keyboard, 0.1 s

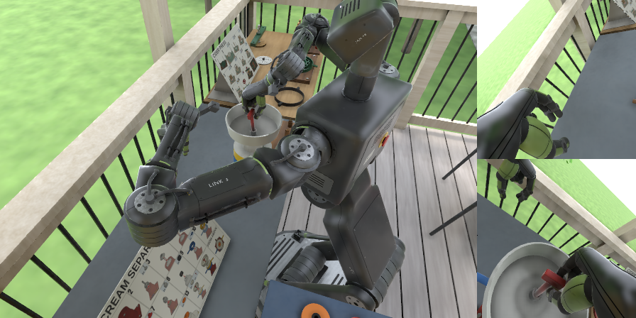R 44 624 810, 0 100 0, -93 1 37, 1, tips 16 36 123, 16 59 126, 7 44 67, -10 42 59, -22 40 54. L -190 654 682, 1 100 0, 61 -1 -79, 33, tips 15 -22 124, 23 -70 125, 6 -71 125, -10 -40 66, -21 -39 60. Base. Camera 964, -1 72 69, 100 1 0

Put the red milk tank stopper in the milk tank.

R> z14 thumb -1 -2 1 index 0 2 0 little 0 -1 1
